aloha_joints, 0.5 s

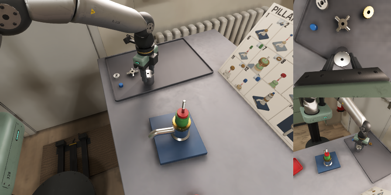R joints -15 56 9 67 -9 57 76, 657 229 46, 0 0 -100, 77 64 0, 48. Torso joints 482. Base. Camera 527 -292 530, 13 63 -76, 95 -31 -9
[-0.266, 0.982, 0.165, 1.173, -0.163, 0.999, 1.323, 0.43, 0.482, 0.000, 0.000, 0.000]

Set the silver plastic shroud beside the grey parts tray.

[-0.266, 0.983, 0.165, 1.174, -0.163, 0.997, 1.323, 0.58, 0.482, 0.000, 0.000, 0.000]
